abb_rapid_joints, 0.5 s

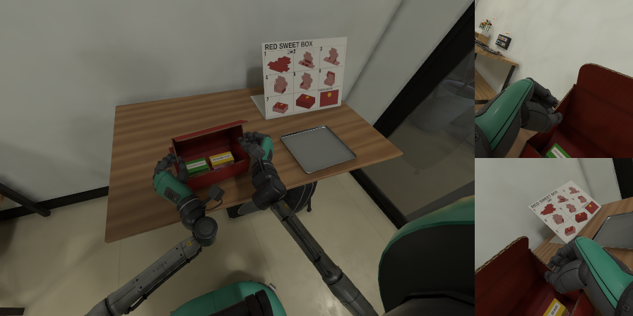R joints -7 13 -13 121 -50 -40 130, 534 -209 829, 88 34 -34, 40 -91 13, 0, tips 18 36 124, 21 53 125, 4 49 124, -12 53 120, -27 49 109. L joints 28 14 -69 95 -72 -86 154, 515 3 823, 94 -24 -22, -32 -85 -42, 0, tips 16 -38 124, 21 -56 125, 4 -49 124, -13 -56 121, -28 -50 110. Torso joints 203. Base. Head -20 41. Camera 153 -28 1245, 58 -25 -77, -33 -94 6
T_ROB_R: MoveAbsJ [-7.1,12.8,-12.7,120.5,-49.8,-39.8,130.0], vmax, fine, tool0;
T_ROB_R: g_MoveTo 0.0;
T_ROB_R: Set_thumb [17.7,36.5,123.6];
T_ROB_R: Set_index [20.6,52.8,124.9];
T_ROB_R: Set_middle [4.3,49.0,124.4];
T_ROB_R: Set_ring [-11.9,53.1,120.5];
T_ROB_R: Set_little [-27.2,49.3,109.3];
T_ROB_L: MoveAbsJ [28.4,14.3,-69.1,95.1,-72.0,-86.3,153.7], vmax, fine, tool0;
T_ROB_L: g_MoveTo 0.0;
T_ROB_L: Set_thumb [15.7,-38.1,124.4];
T_ROB_L: Set_index [20.6,-56.2,125.4];
T_ROB_L: Set_middle [4.2,-49.5,123.9];
T_ROB_L: Set_ring [-12.5,-56.3,120.6];
T_ROB_L: Set_little [-27.8,-49.7,109.6];
Set_torso [203.1];
Set_base [0.0,0.0,0.0];
Set_head [-19.6,41.4];

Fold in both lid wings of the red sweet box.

T_ROB_R: MoveAbsJ [-14.2,14.0,-11.5,126.6,-49.5,-40.4,128.6], vmax, fine, tool0;
T_ROB_R: g_MoveTo 15.5;
T_ROB_R: Set_thumb [16.8,25.8,123.7];
T_ROB_R: Set_index [21.4,65.2,125.2];
T_ROB_R: Set_middle [4.4,61.1,124.7];
T_ROB_R: Set_ring [-11.9,64.8,121.4];
T_ROB_R: Set_little [-28.1,62.9,109.3];
T_ROB_L: MoveAbsJ [28.4,14.5,-69.1,95.4,-71.8,-86.0,153.4], vmax, fine, tool0;
T_ROB_L: Set_thumb [11.2,-51.8,119.4];
T_ROB_L: Set_index [20.3,-46.6,121.7];
T_ROB_L: Set_middle [4.2,-48.5,123.9];
T_ROB_L: Set_ring [-12.5,-56.1,120.5];
T_ROB_L: Set_little [-27.8,-50.0,109.5];
Set_base [0.0,-0.1,0.0];
